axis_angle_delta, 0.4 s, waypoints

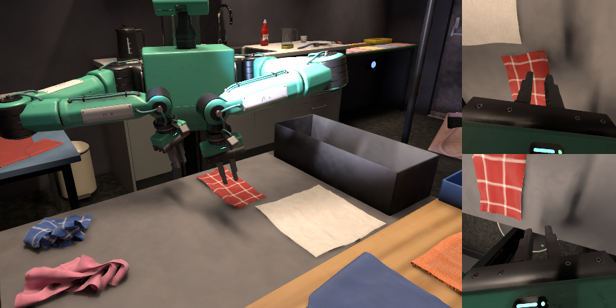R 379 -81 91, -16 21 -96, 62 -74 -26, 20. L 527 47 90, -2 20 -98, 2 -98 -20, 20. Base. Camera 1364 -139 534, -90 20 -40, 23 97 -2

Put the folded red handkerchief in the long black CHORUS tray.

right position: 2.5 -0.1 1.2; rotation: -0.19 -0.21 0.96 28.2
left position: -5.1 6.3 1.2; rotation: -0.28 0.03 -0.96 27.7
base: 0.0 0.0 0.0
